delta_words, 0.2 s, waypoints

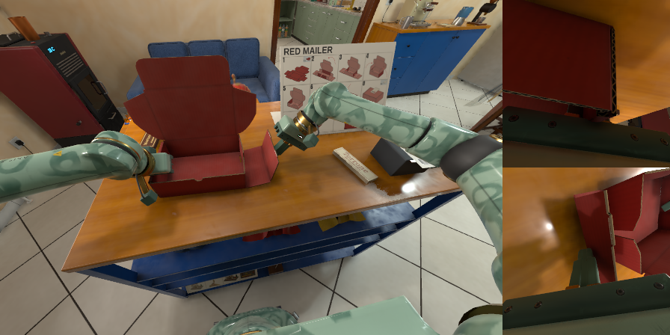R 67 373 380, -58 81 -8, -80 -59 -11, 0. L -267 392 334, -8 83 55, -99 0 -14, 9. Base. Head -11 49. Camera 418, 0 75 66, 100 0 0

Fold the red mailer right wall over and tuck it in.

R left 14 up 18 near 2 tipaway 0 open 1 L down 9 away 1 tipaway 2 close 9 B500500500
